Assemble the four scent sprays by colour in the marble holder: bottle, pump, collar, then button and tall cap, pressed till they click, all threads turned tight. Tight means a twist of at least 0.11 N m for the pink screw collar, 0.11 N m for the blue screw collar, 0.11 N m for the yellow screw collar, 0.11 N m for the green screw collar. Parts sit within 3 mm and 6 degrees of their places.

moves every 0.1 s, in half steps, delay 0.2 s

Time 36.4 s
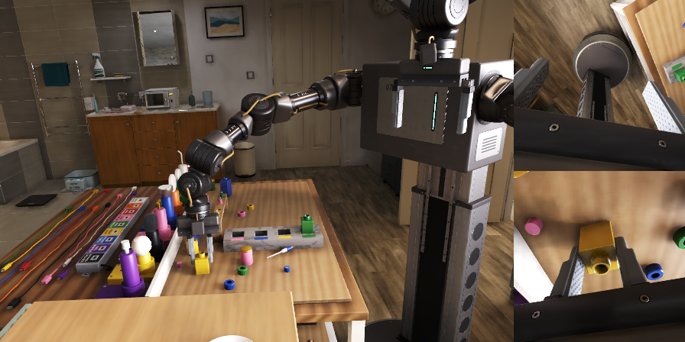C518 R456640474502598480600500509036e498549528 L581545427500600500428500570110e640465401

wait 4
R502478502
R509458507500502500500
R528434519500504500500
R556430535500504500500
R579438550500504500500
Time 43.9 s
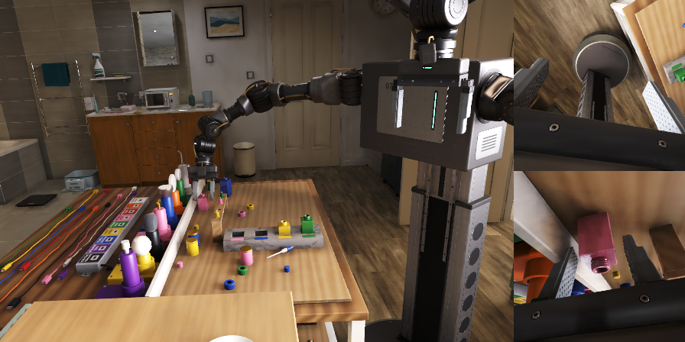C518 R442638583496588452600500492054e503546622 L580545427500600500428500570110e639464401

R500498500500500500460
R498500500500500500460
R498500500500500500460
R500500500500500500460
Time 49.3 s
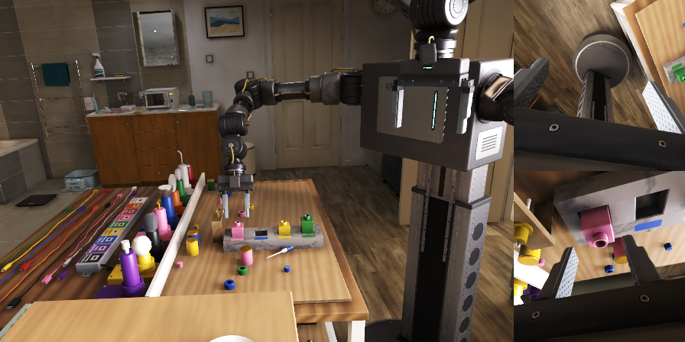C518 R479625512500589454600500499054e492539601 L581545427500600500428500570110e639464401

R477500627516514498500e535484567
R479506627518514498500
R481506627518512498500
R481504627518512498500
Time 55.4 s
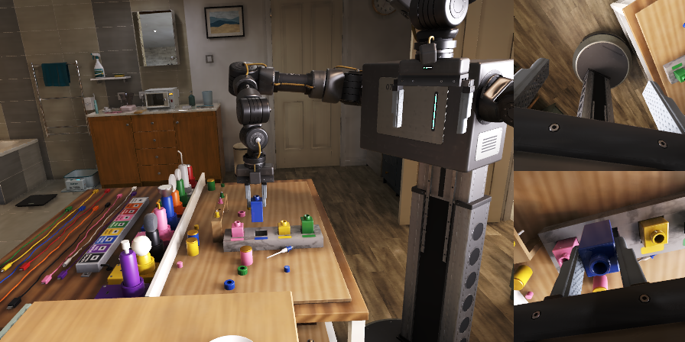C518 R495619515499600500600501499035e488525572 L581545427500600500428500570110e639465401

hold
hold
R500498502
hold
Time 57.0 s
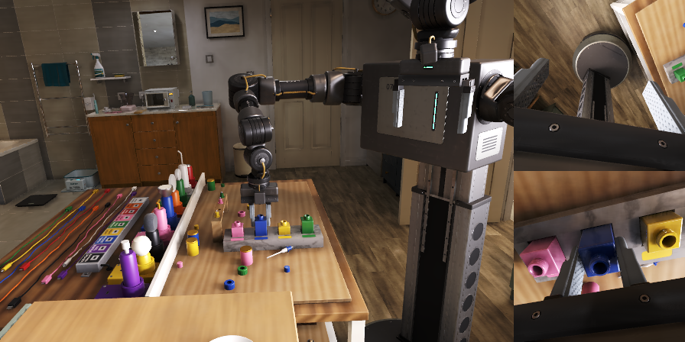C518 R497632511500600500600500500035e488535564 L581545427500600500428500570110e639464401

R500500500
hold
R500500500500500500513
hold
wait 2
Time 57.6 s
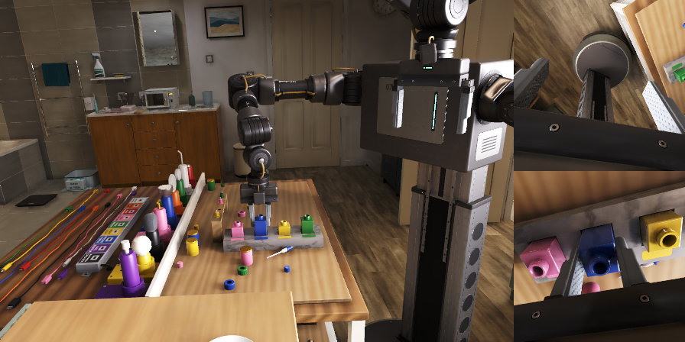C518 R497632511500600500600500500036e488535564 L581545427500600500428500570110e639465401

R500496500
R500476500
R502454498500500500466
R502438496500510500500
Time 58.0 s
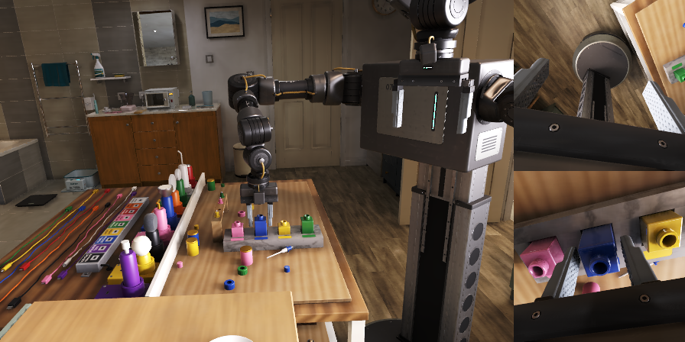C518 R497632511500600500600500500048e488535564 L581545427500600500428500570110e640465401

R505436493502520500500e504450498
R508450483500532500500e506452483
R515470470500538500500e508460463
R520492462500540500500e506486457
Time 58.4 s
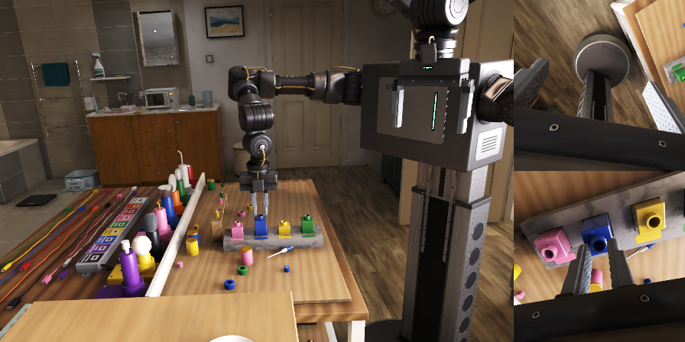C518 R497621510500600500600500491014e488529565 L581545427500600500428500570110e639465401

R520504460500540500500e506502455
R520512460500540500500e506512455
R520514460500540500500
R520516460500540500500
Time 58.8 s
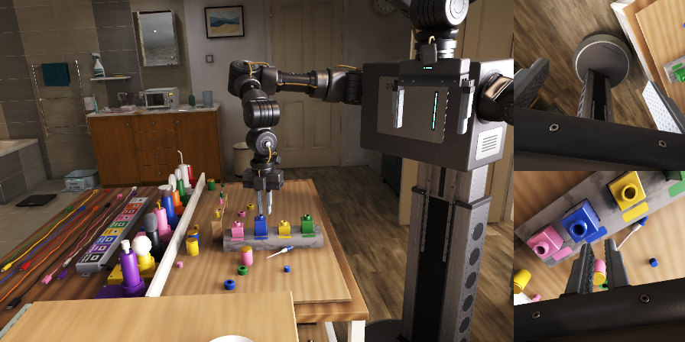C518 R501619503500600500594500466014e489524558 L581545427500600500428500570110e639464401

R520520462500540500500
R518526464500540500500
R515530468500540500500
R514536475500540500500
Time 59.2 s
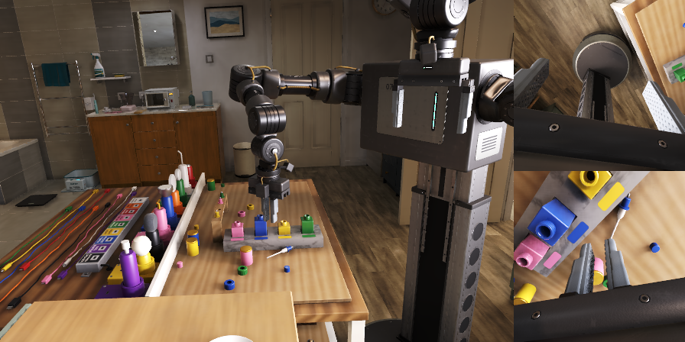C518 R504623495500600501582500442014e490527549 L581545427500600500428500570110e639464401

R510540481500540500500
R507544485498542500500
R505544489498540500500
R503546494500532500500
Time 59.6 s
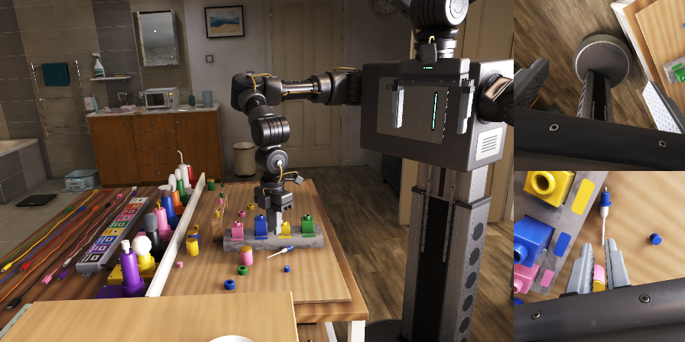C518 R507629491500600501564500423014e491534543 L581545427500600500428500570110e639464401

R504542496500522500500
R502528498500512500500
R500512500
hold
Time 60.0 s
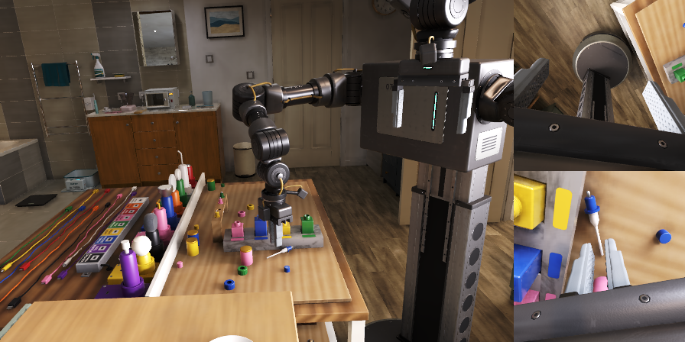C518 R507638489501600500547500412014e492541541 L581545427500600500428500570110e639464401

hold
hold
R500518500
R500536502498500502500
R502542502
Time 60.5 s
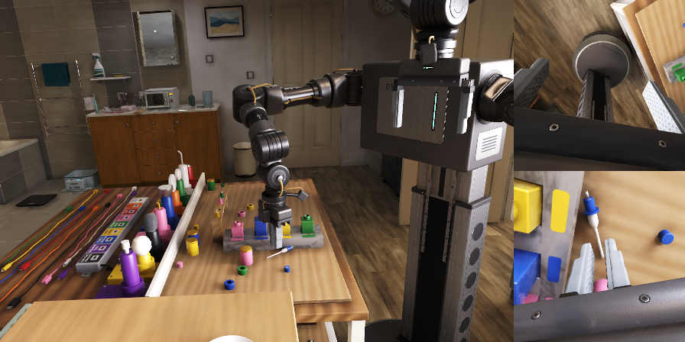C518 R507639489501600500546500411014e492542541 L581545427500600500428500570110e639464401

R500534502
R500520500
hold
hold
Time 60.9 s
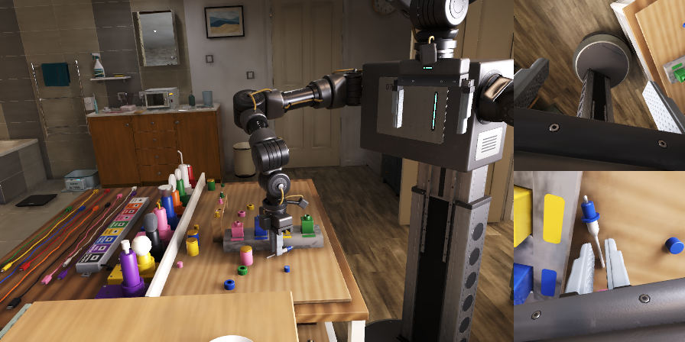C518 R507645490500600500546500411014e492547541 L581545427500600500428500570110e639464401

R502498500500500500486
hold
R500500500
hold
hold
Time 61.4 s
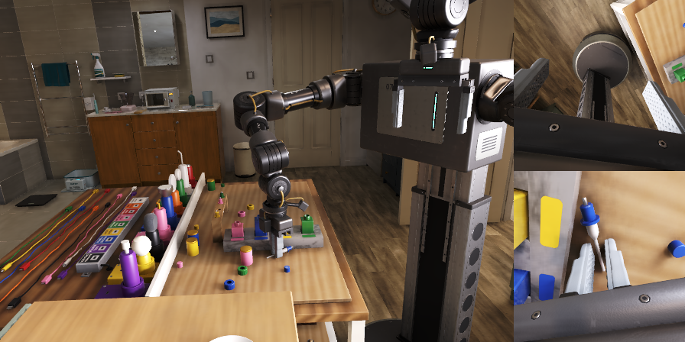C518 R508646490500600500546500411009e493548541 L581545427500600500428500570110e639464401

hold
R502488498500510500500
R504476496500520500500
R511474487500532500500e503486488
R516484482500538500500e506490479
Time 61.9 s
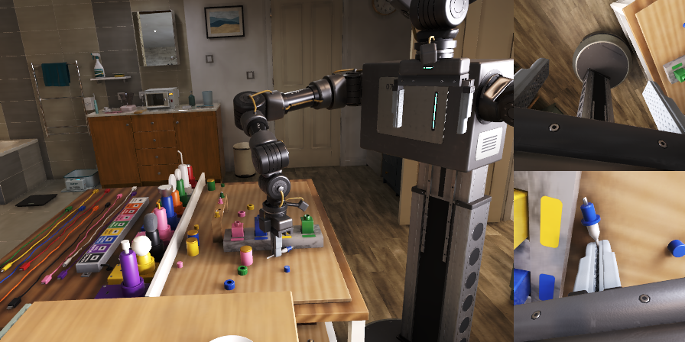C518 R508646490500600500546500411002e493548541 L581545427500600500428500570110e639464401

R524496475500544500500e510506475
R524504475500542500500e511514473
R524514475500536500500
R520520478500526500500
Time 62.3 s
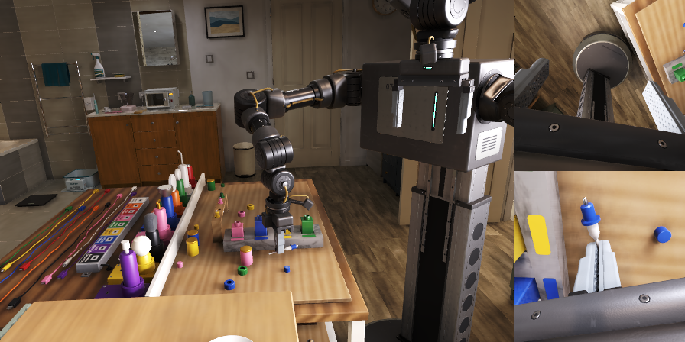C518 R510642486499600500523500403002e493546538 L581545427500600500428500570110e639464401

R513520487500514500500
R505514493500506500500
hold
hold
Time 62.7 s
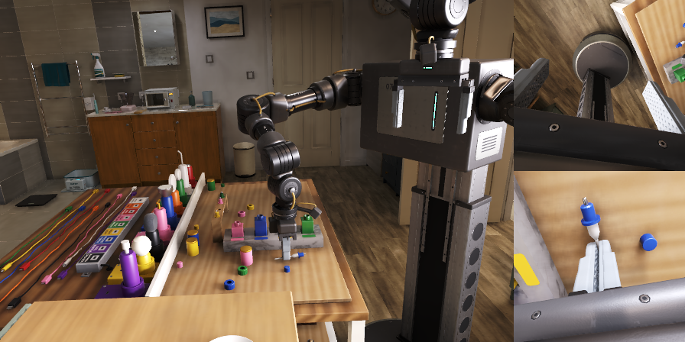C518 R514645482500600500504500400002e496550533 L581545427500600500428500570110e639464401

hold
R500500500500500500522
hold
hold
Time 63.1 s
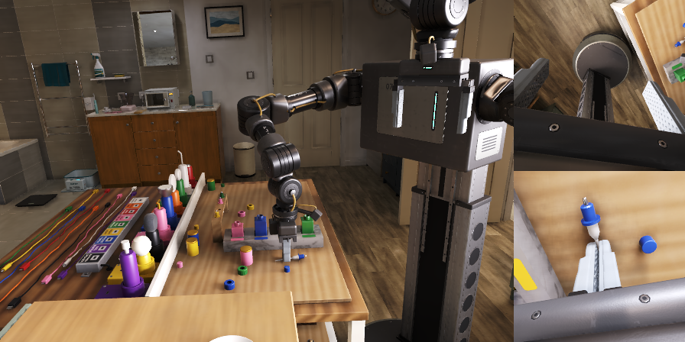C518 R514646482500600500503500400002e496551533 L581545427500600500428500570110e639464401

hold
hold
hold
R500490502
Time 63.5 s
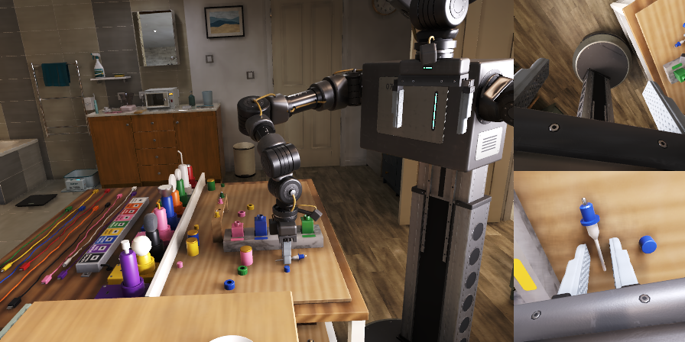C518 R514646482500600500503500400024e496551533 L581545427500600500428500570110e639464401

R500470502500500504500
R502458500499500512500e501464488
R508460499499500526500e512452463
R516472500500500536500e526444437
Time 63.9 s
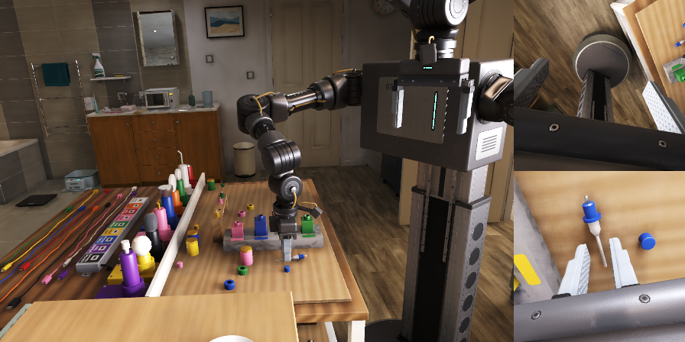C518 R514643482498600500503500400024e496549533 L581545427500600500428500570110e639464401

R524480500500500540500e540446416
R528484499500500542500e556458402
R528486501498500542500e572464394 Le500498498
R528490501498500542500e589474386
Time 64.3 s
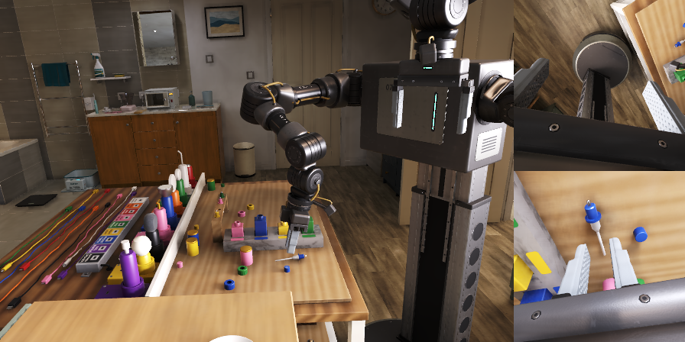C518 R517638482476597499503500400024e500540524 L581545427500600500428500570110e640465401

R528492503500500540500e603480387
R528492499500500536500e612486394
R528506501499500530500e604500413
R522510502498500520500e580504440
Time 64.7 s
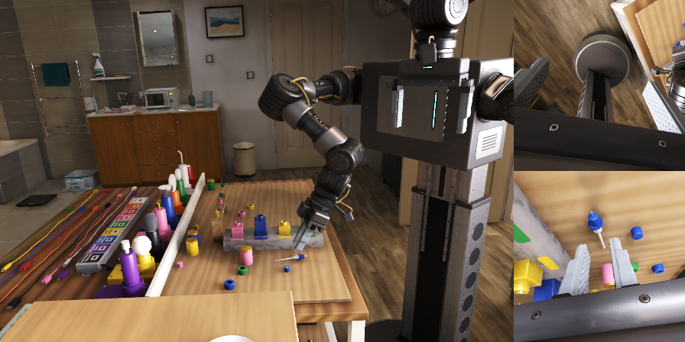C518 R522636482451587498504500400024e515534503 L581545427500600500428500570110e639464401

hold
hold
hold
hold
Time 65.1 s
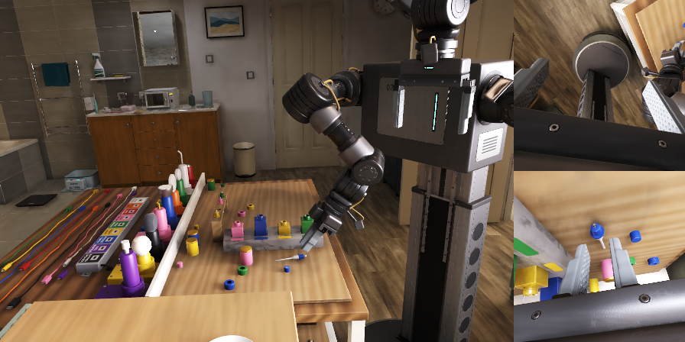C518 R526637482441581497504500400024e531534491 L581545427500600500428500570110e640465401

R500520498502500500500
R500536498
R500544500
R500534500
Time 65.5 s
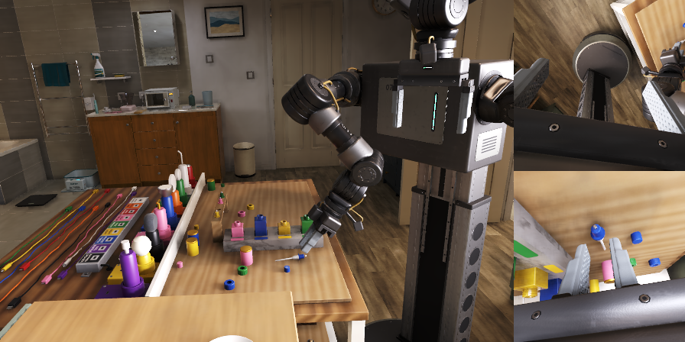C518 R526639482441581498504500400024e531535491 L581545427500600500428500570110e640465401

R500522502
hold
hold
R500500500500500500476
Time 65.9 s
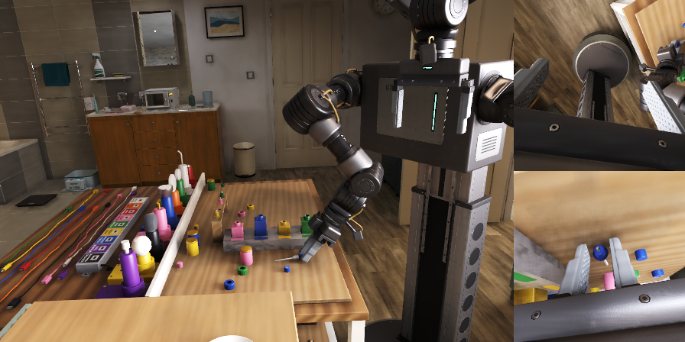C518 R526645482441581498504501400024e531541490 L581545427500600500428500570110e640465401

hold
hold
hold
hold
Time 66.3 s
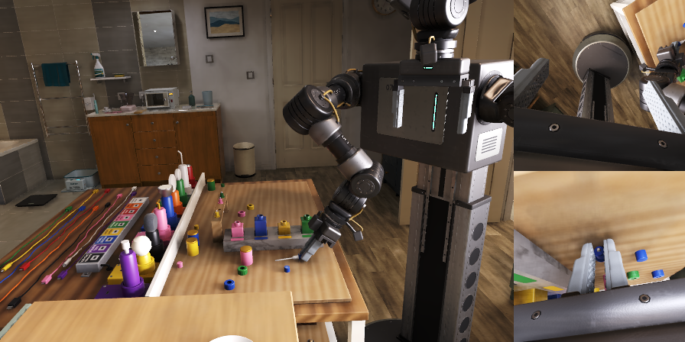C518 R526645482441581498504501400012e531542490 L581545427500600500428500570110e640465401

hold
R498478502
R493454507
R472430521
R449420537e452416539
R433416549e437408557
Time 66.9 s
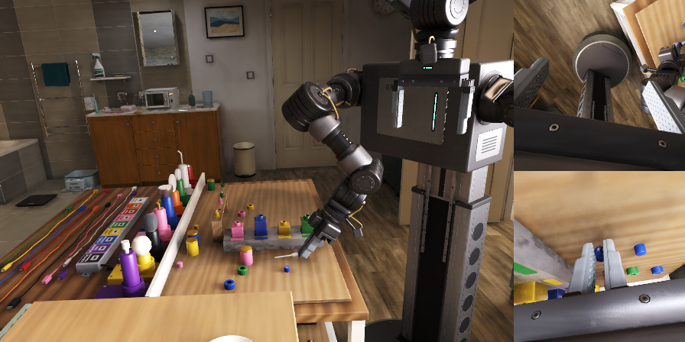C518 R525641483441581498504500400011e530538491 L581545427500600500428500570110e640465401

R427416552e435408569
R427418554e439408576
R431422551500500498500e446404584
R450440539503502486500e442418598
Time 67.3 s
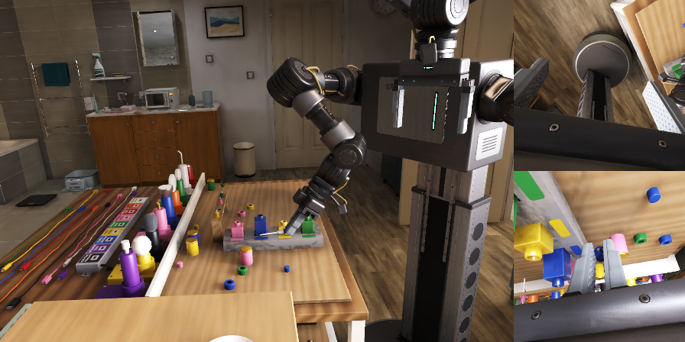C518 R514626491441581498504500400011e520522500 L581545427500600500428500570110e639464401

R470464525503502472500e433442615
R485480516502500462500
R491486513500500458500e433486629
R493486513500500456500e437506629
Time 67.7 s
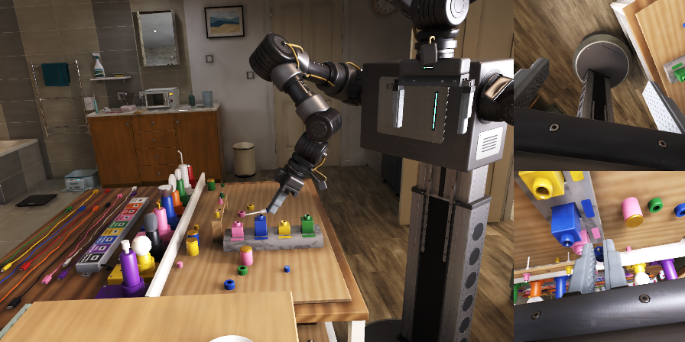C518 R505615498446584499503501400011e509507518 L581545427500600500428500570110e639464401

R495486513502500456500e446520620
R493484513502500458500e460520603
R495484513502500458500e474514581
R495482511502500458500
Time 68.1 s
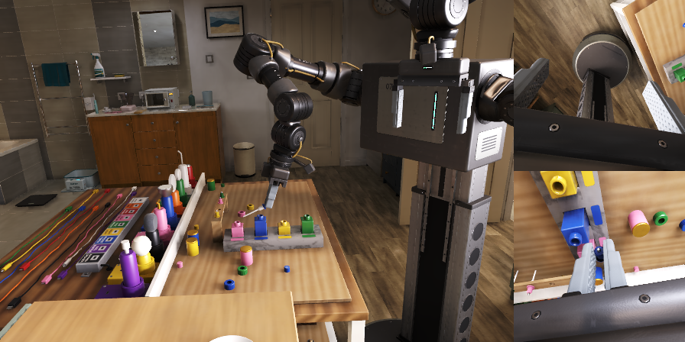C518 R503611501474597500503501400011e497507542 L581545427500600500428500570110e639464401

R495482513502500458500
R495482513502500458500
R495480513500500458500
R495480513502500458500
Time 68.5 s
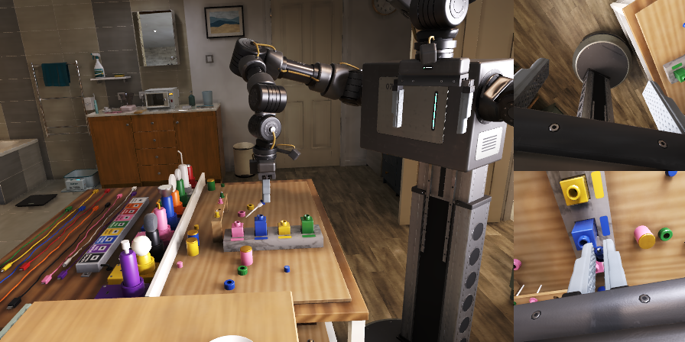C518 R502608503501600501504501400011e493509556 L581545427500600500428500570110e639464401

R493478513502500458500
R495478513502500458500
R495478511502500458500
R495478513502500458500
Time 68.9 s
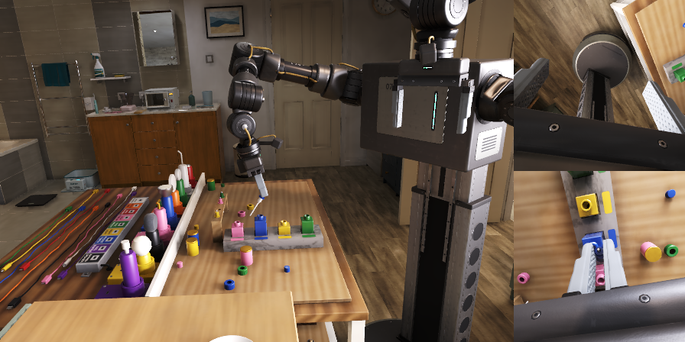C518 R501604506529596502504501400011e491511561 L581545427500600500428500570110e639464401

R493478513502500458500
R491482513502500458500
R489490513502500460500
R491506511503500468500
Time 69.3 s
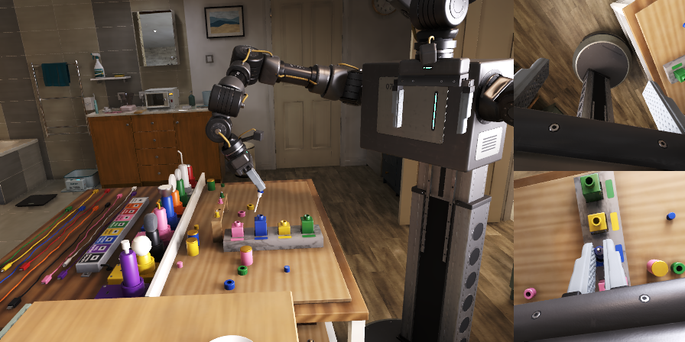C518 R500600508554584502504500400011e491514558 L581545427500600500428500570110e639464401

R495520507502500476500
R498518504501500486500
R500510502
hold
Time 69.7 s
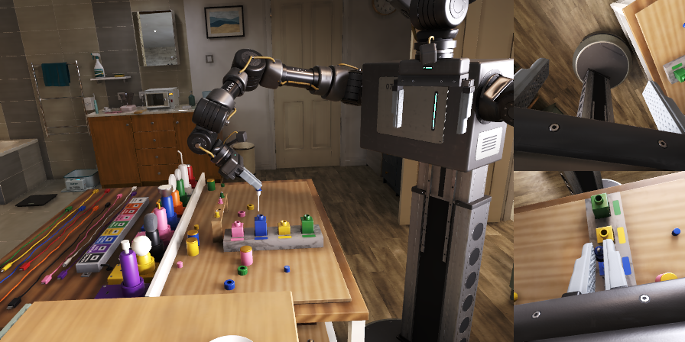C518 R498600510572570503504500400011e492518547 L581545427500600500428500570110e639464401

hold
hold
R502518500
R500540500
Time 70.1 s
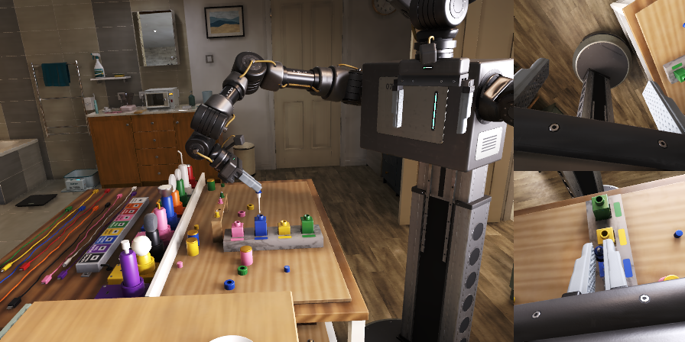C518 R498602510574567503504500400011e492519545 L581545427500600500428500570110e639464401

R500564502
R500574500
R500568500
R500554500
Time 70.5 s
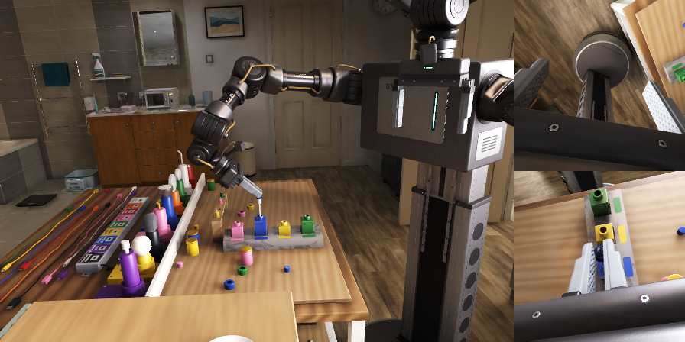C518 R498608510574567503504500400011e492524544 L581545427500600500428500570110e639464401

R500536500
R502526500
R500516500
hold
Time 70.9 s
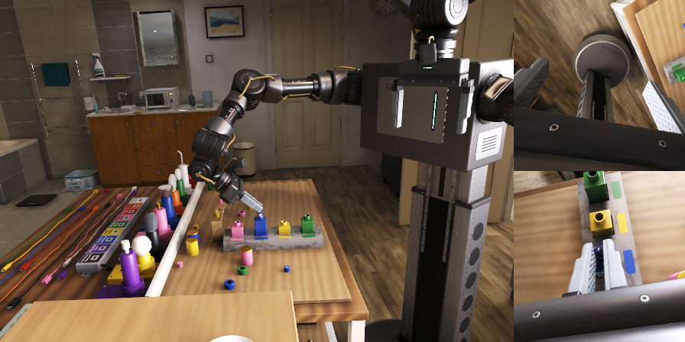C518 R498618510574567503504500400011e491532543 L581545427500600500428500570110e639464401

hold
hold
hold
R500502502500500500513
